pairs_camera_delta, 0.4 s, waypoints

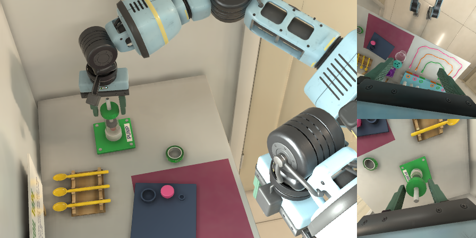R -171 -23 1268, 1 63 78, -100 7 -4, 56. L 157 159 793, 1 62 78, 41 71 -57, 110. Base. Camera 1087, -1 -62 -78

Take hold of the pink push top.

R: position x=+4 y=-14 z=-27 rotation rx=+0.0 ry=-1.5 rz=-1.9 | L: position x=+0 y=+0 z=+0 | base forward=+0 left=+0 turn_left=+0.0
